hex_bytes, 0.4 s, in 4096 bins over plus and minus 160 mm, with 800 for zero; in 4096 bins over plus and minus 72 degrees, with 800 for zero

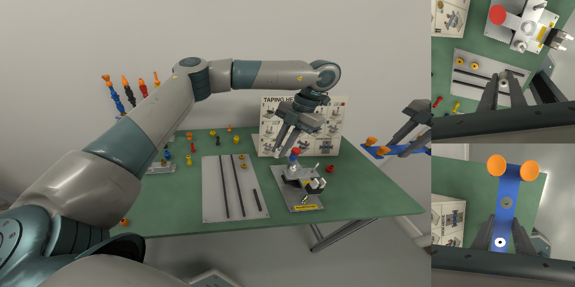R 658 382 385, 0 100 0, 7 0 -100, 37. L 229 385 381, -17 98 -11, 53 0 -85, 20. Base. Head 26 42. Camera 579, 0 67 74, 100 0 0

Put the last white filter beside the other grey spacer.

800800800800800800CCEC41B0072F85F7FE9EFE31800800800800800
